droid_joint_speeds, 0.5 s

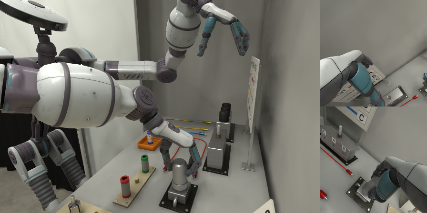R joints 125 36 -112 108 -124 55 -108, 747 -22 975, 0 1 -100, 96 27 0, 37, tips 21 28 153, 30 86 155, 5 87 155. L joints 107 32 -39 90 51 -109 35, 819 204 1333, 0 0 -100, -100 0 0, 119, tips 22 14 152, 30 -130 154, 6 -130 154. Torso joints 466. Base. Camera 940 -489 1334, -46 84 -29, 88 47 -4

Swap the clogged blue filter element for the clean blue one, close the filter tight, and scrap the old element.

[-0.10, -0.43, 0.15, -0.31, 0.31, 1.28, 1.65, 0.81, 0.000, 0.000, 0.000, 0.000, 0.000, 0.000, 0.000, 0.000, 0.000, 0.02, 0.00, 0.00, 0.00, 0.00, -0.01, 0.00, 0.00, 0.000, 0.000, 0.000, 0.000, 0.000, 0.000, 0.000, 0.000, 0.000, -0.005, 0.000, 0.000, 0.000]
